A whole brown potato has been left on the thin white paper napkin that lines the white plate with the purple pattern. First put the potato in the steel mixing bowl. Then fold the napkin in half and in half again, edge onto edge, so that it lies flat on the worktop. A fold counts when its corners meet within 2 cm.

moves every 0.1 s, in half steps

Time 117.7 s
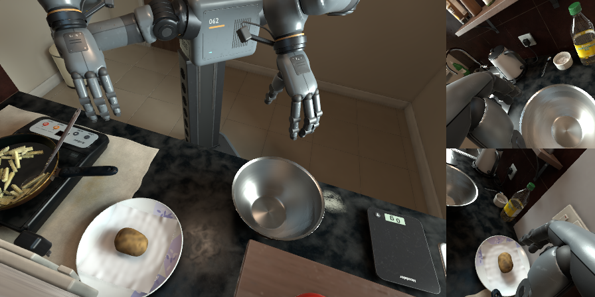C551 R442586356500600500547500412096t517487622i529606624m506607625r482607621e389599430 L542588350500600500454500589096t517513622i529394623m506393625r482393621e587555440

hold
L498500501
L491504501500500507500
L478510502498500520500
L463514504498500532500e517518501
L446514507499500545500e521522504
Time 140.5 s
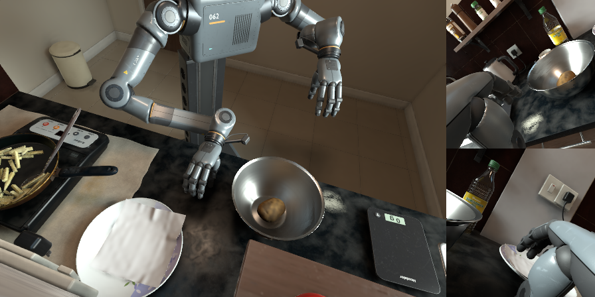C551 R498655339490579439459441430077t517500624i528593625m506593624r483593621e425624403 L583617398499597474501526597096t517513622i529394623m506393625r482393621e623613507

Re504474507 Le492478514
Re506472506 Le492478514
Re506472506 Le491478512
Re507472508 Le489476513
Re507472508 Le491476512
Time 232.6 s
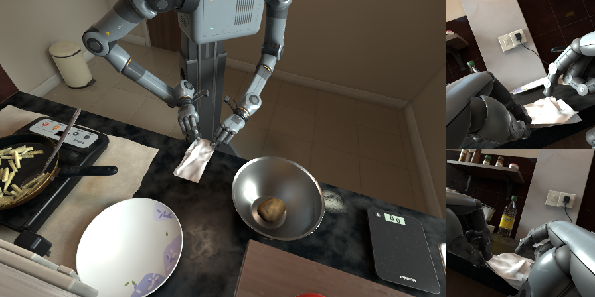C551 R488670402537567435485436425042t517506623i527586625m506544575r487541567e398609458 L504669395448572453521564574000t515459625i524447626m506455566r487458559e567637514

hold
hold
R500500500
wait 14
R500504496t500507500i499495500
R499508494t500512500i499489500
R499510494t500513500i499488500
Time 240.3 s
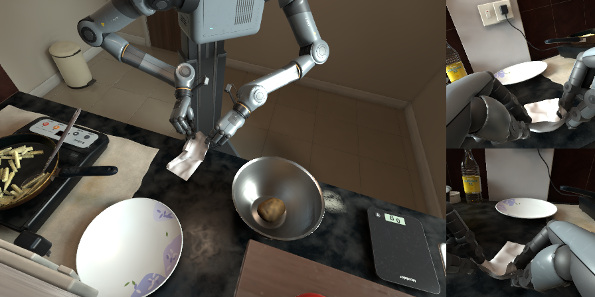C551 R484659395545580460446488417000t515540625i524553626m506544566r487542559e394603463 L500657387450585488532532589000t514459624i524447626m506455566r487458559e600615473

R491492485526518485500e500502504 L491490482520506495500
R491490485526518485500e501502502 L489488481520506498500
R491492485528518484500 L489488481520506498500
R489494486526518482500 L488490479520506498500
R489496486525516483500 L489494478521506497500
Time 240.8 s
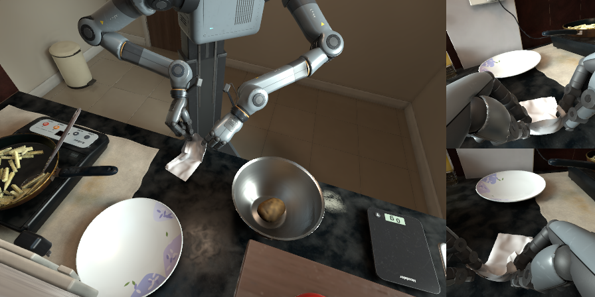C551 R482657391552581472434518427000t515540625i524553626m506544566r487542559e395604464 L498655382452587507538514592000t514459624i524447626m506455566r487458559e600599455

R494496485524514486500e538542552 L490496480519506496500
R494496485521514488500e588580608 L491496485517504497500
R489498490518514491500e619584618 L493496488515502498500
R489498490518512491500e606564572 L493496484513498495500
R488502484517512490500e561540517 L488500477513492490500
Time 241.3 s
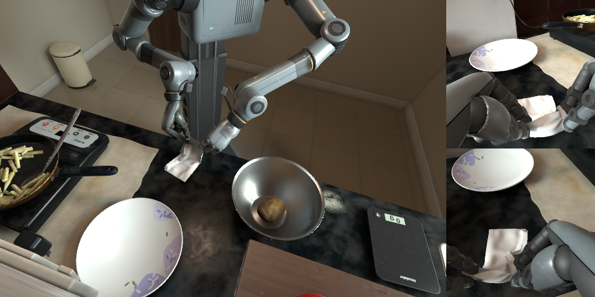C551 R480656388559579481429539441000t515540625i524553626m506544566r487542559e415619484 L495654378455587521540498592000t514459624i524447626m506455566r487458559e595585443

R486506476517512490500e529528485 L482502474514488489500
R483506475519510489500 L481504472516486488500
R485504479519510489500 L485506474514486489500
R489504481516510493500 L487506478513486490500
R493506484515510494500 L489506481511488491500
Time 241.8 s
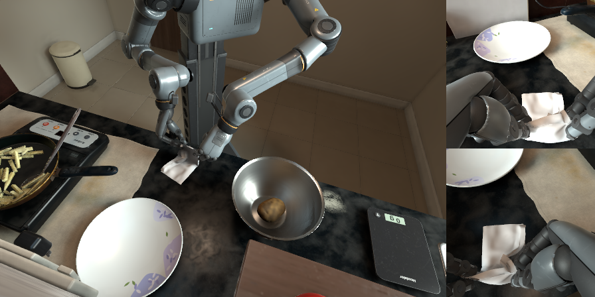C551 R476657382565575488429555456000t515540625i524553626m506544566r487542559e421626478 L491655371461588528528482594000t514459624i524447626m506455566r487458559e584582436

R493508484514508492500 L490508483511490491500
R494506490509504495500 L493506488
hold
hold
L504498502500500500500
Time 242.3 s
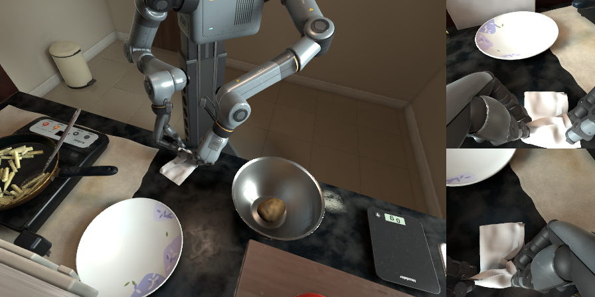C551 R475658380567573491429560463000t515540625i524553626m506544566r487542559e423628475 L490656369463588531523476594000t514459624i524447626m506455566r487458559e579582434

hold
L499500498
hold
hold
hold
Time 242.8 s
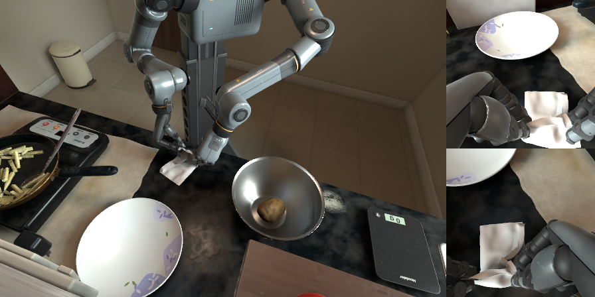C551 R475658380567573491429560463000t515540625i524553626m506544566r487542559e423627475 L490656369463587531523476594000t514459624i524447626m506455566r487458559e579582434

Lt503491498i499509497
R500500500 Lt503499499i500501499m500501503r500501503
Lt502510500i501488501m500500506r500501505
Lt502515499i501487499m500500506r500502507
Lt502515499i502482499m500500506r500501505
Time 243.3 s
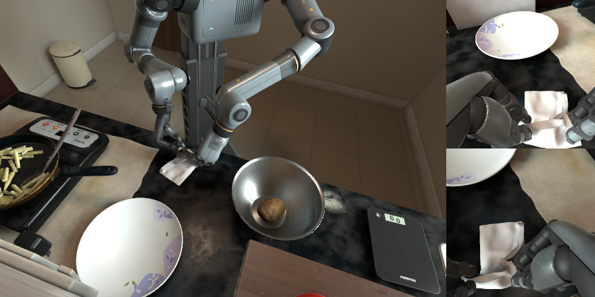C551 R475658380567573491429560463000t514540625i524553626m506544566r487542559e423627475 L490656369463587531523476594001t516466624i524441627m506456571r487460563e579582434

Lt501509499i501490498r500500503
Li500495499
Lm500500501
L505500497
L515500486497506507500
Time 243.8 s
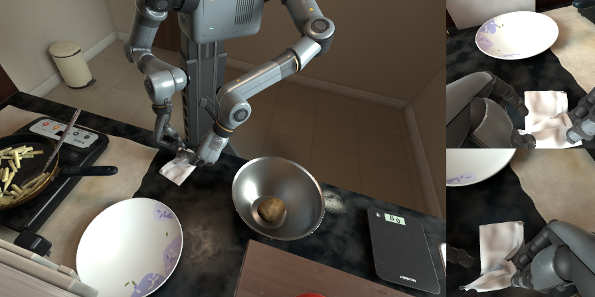C551 R475658380567573491429560463000t514540625i524553626m506544566r487542559e423627475 L490656369463587531523476594014t517475623i525432625m506456575r487460566e579582434

L522502475494510510500e505502501
L517510466494512513500
L501518462492516514500
L483528459490516515500
L475532461492516514500
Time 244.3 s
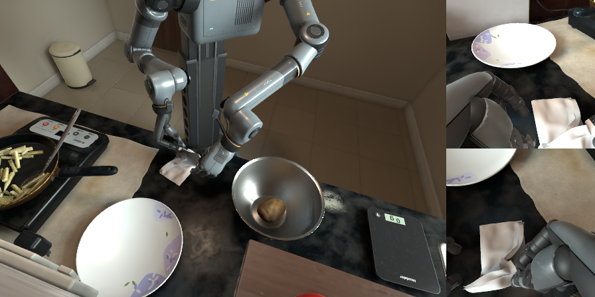C551 R475658380567573491429560463000t514540625i524553626m506544566r487542559e423628475 L492660359456584531537485592015t517475623i525432625m506456575r487460566e574587435

L476528468493512511500
L483520480495508508500
L495510491
L499502498498502501500
L502500499
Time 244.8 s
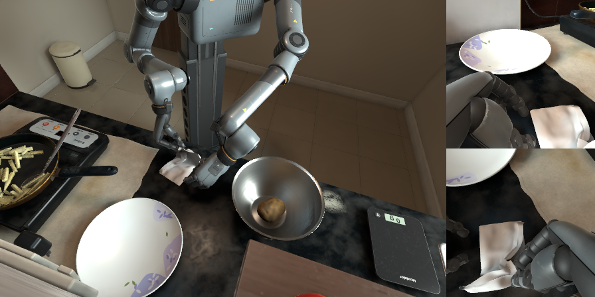C551 R475658380567573491429560463000t514540625i524553626m506544566r487542559e423628475 L488664355453582532544490589015t517475623i525432625m506456575r487460566e562593435

hold
hold
L485512506
L473524514
L474526515
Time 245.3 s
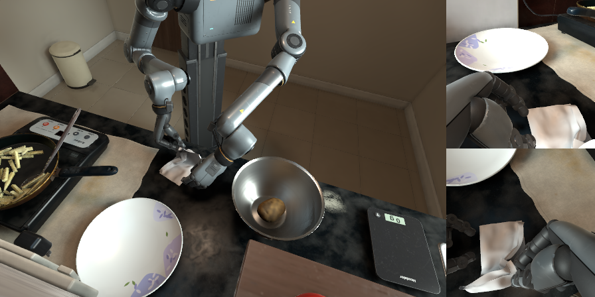C551 R475658380567573491429560463000t514540625i524553626m506544566r487542559e423628475 L485667356453582532544491589015t517475623i525432625m506456575r487460566e560595436

L485524509
L490520506
L495518503
L498512501
R498500497502502499500 Lt499499500
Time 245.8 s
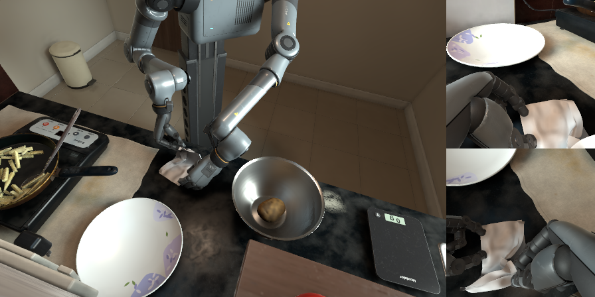C551 R475658380567573491429560462000t514540625i524553626m506544566r487542559e423628475 L483671357453582532544491589015t518475623i525432625m506456575r487460566e555597437

R489500486507506496500 Lt498499500
R479502473511510496500
R474506464515512494500 Lt499496499i500505499m500500499r500500499
R473510463518512491500 Lt499494499m500500497r500500497
R476516468519512493500 Li500505499
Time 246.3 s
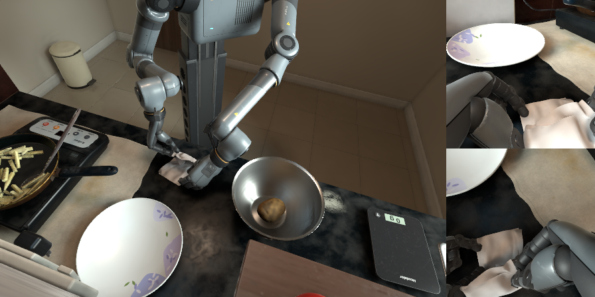C551 R470659374570571493430567476000t514540625i524553626m506544566r487542559e426631468 L483671357453582532544491589013t519475623i525435624m506456574r487460565e555597437

R481520472516512495500 Lm500500497r500500497
R483522475513512495500 Lm500500497r500500497
R485524479510508497500e502502480 Lt498496500m500500497
R487524482508506498500e500500484 Lt498497500i500499501m500500497r500499498
R489522486508506498500e502500487 Lm500500499
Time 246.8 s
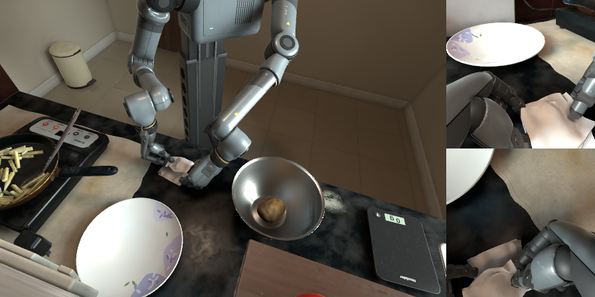C551 R466665368573568494431572490000t514540625i524553626m506544566r487542559e428632460 L483671357453582532544490589012t519474623i525437624m506456569r487460561e555596437

R495514491 Lm500500501r500499501
L497510502m500500502r500500502
Lt498497500m500500503
R499500498 Li500499500r500501502
Lm500500502
Lr500500502
R498502497 Lm500500502
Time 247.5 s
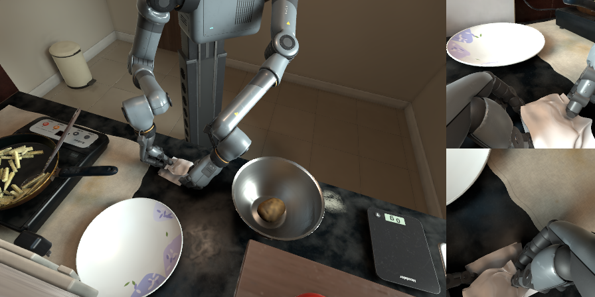C551 R466666367573568495432573493000t514540625i524553626m506544566r487542559e428633459 L483671358453582532544490589012t519474624i525436625m506456572r487460564e555596437

R497502495 Lt498498500
hold
hold
Lr500501501
hold
R496502498500506500500
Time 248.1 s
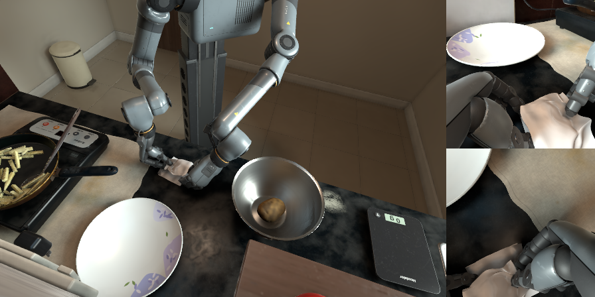C551 R465666366573568494432573493000t514540625i524553626m506544566r487542559e428633459 L483671357453582532544490589012t519474624i525436625m506456573r487460566e555596437

R493504497500514500500
R491506493503522501500
R488506491504528502500
R488506491502528503500
R491506493502524503500
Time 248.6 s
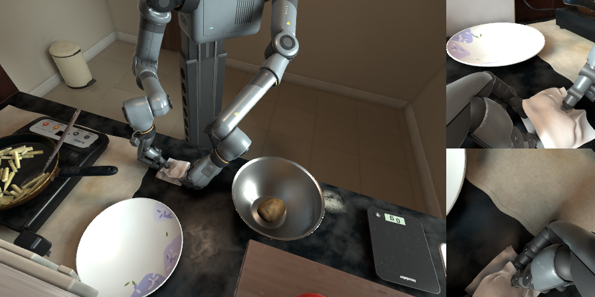C551 R463668365569570480431571509000t514540625i524553626m506544566r487542559e432634460 L483671357453582532544490589012t519474624i525436625m506456573r487460566e555596437

R492508495502518503500 Lt498501499i500497500m500500502r500500501
R495510496501516502500
R498508497500512500500 Lt497501499m500500501
Lt497501500i500497501
hold
Lt498499500i500501500
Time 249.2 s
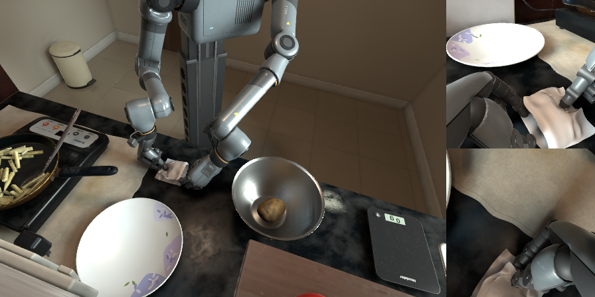C551 R462669364566570473431571517000t514540625i524553626m506544566r487542559e435635461 L483671358453582532544491589014t518475623i525434625m506456575r487460567e555596437

R499502498 Lt499495500i500504499m500500497r500500497
L506502499
L519490496m500500497r500500497
L525476492493492500500t498502500i500495501m500500502r500500502
L519472496483482499500e585470494
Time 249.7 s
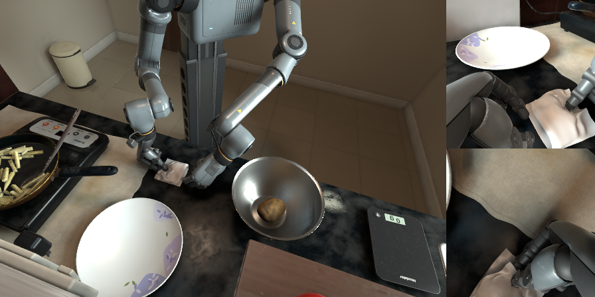C551 R461669363566570473431571517000t514540625i524552626m506544566r487542559e435635461 L486668356453584527540494591010t517472623i525436624m506456573r487460565e562595436

R501500502 L513478506481478500500t500504501e578472498
L503480517483480503500
L497478518486482504500
L493478516483480503500
L494476513479476503500
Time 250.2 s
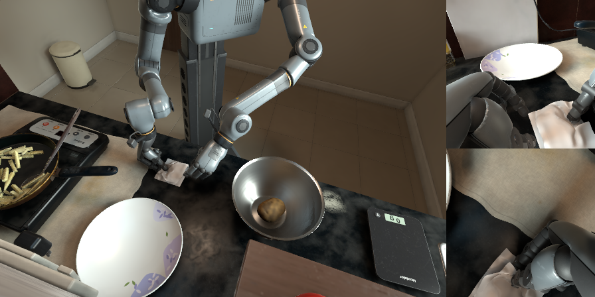C551 R462669364566570473431571517000t514540625i524552626m506544566r487542559e434635461 L486662359449586503523510597014t517475624i525432625m506456575r487460566e578600442

L485480518476472503500e491602575
L467488527475470501500e459602580
L456496531475470501500e436594580
R500502500 L456502528478472502500
L464514521484478500500e438550553
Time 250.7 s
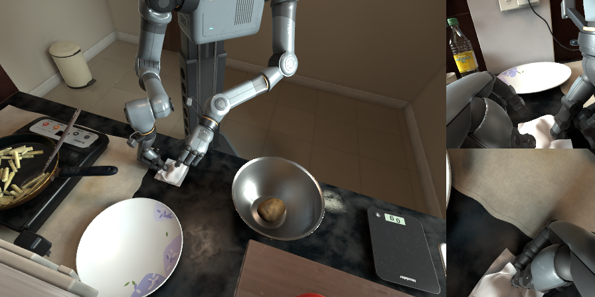C551 R462669364566570473431571517000t514540625i524552626m506544566r487542559e435635461 L476660366450582473499531595014t517475624i525432625m506456575r487460566e568624462

L473532514e462520522
L485540506e482502501
L494534501e493498497
L498524501e497496495
L500520500e500496496
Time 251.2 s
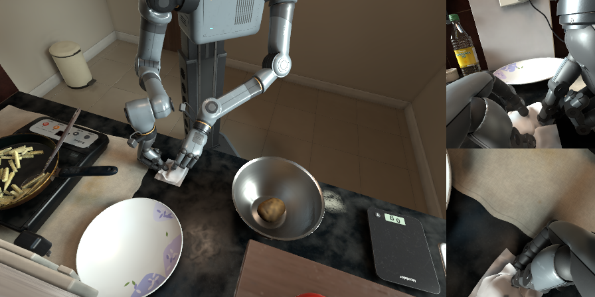C551 R462669364566570473431571517000t514540625i524552626m506544566r487542559e435635461 L473668367452582470496532595014t517475624i525432625m506456575r487460566e562626464

L502516499e500498496
Le501500497
R498500497 L502506499
R494498494
R491498493 Lt498502500
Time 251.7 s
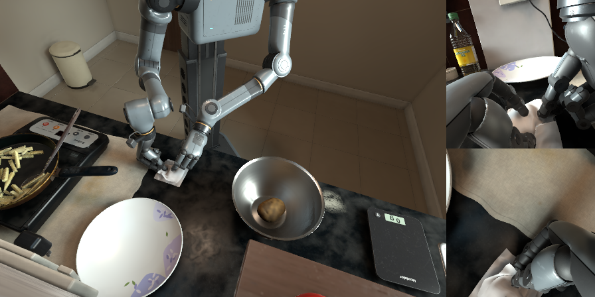C551 R461669363566570473431571517000t514540625i524552626m506544566r487542559e434635461 L473669367451582470496532595013t518474624i525432625m506456575r487460566e562626463

R491498493
R492496491
R492496491 Lt498503500
R492498495
R496500498
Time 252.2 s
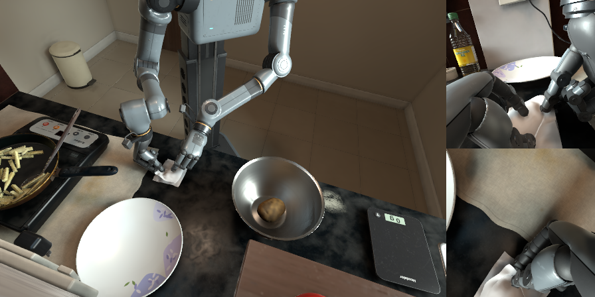C551 R459668362566570473431571517000t514540625i524552626m506544566r487542559e434635459 L473669367451582470496532595014t517474623i525432625m506456575r487460566e562625463

Lt498503500
hold
hold
Lt498503501
hold
R501500502 Lt497504501
hold
hold
hold
hold
hold
hold
Lt498505501
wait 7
Lt498506500
hold
R498498501t503506498i500495498m500500501r500500501
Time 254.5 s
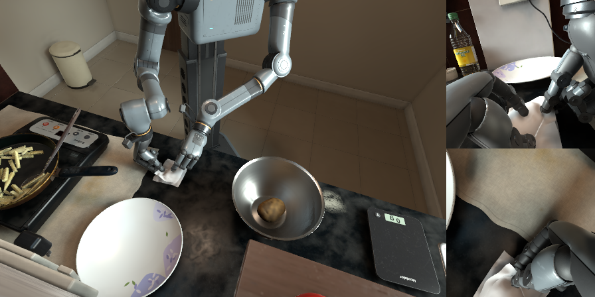C551 R459668362566570473431571517000t514540625i524552626m506544566r487542559e434635459 L473669367451582470496532595014t517475623i525432625m506456575r487460566e562625463

R497496502t503494499i501507500m500500505r500499505
R494494501t503485499i502516500m500500506r500498507 Lt497505501
R489494502t503482499i502520500m500500506r500499507
R482494506i501513499m500500505
R475494508t500494500i501504500e484494507
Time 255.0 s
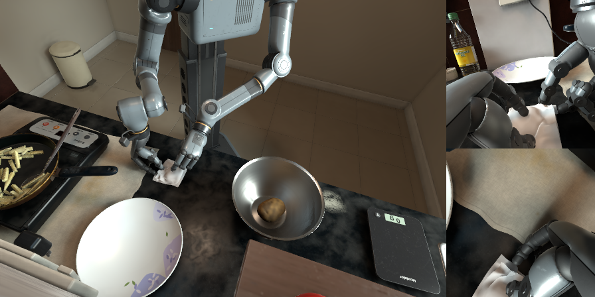C551 R457667363566570473431571517015t517525624i526569625m506544573r487540566e433634460 L473669367451582470496532595014t517475624i525432625m506456575r487460566e562625463

R472492507e482492509
R474490506501498502500
R480486505499492505500
R488484503493484509500 Lt498506500
R494478501489476513500
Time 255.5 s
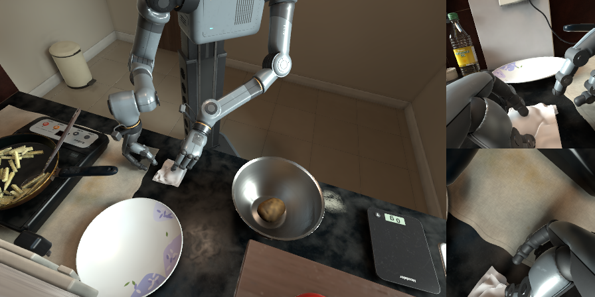C551 R451664365565572476428568511017t517523624i526569625m506544575r487541567e428632462 L473669367451582470496532595014t517475624i525432625m506456575r487460566e562625463

R495474499489472516500 L504504500t498506501
R498476497489470516500 L506490499
R502484496489470516500 L508472498
R505490497487470517500 L510458497t499500500
R505494497487468517500 L516456495t501496499e530484484
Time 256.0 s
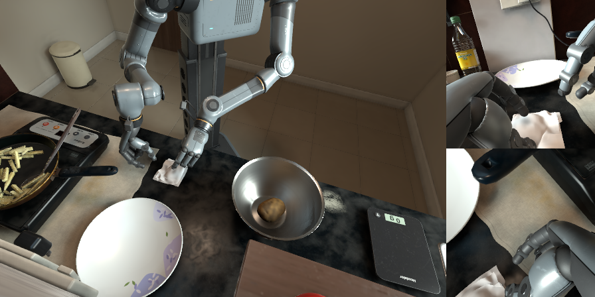C551 R450659364558580484419556482017t517523624i526569625m506544575r487541567e421629462 L474663367451582470496532595020t515480624i525432625m506456575r487460566e565624462

R504494495489470516500 L530468492507506496500t502495499
R507496496488470514500 L541480487515512494500
R507498496486470515500 L555486483519516493500
R505498497487470517500 L560490483521518492500
R505496497489470516500e470478501 L550492486518514494500
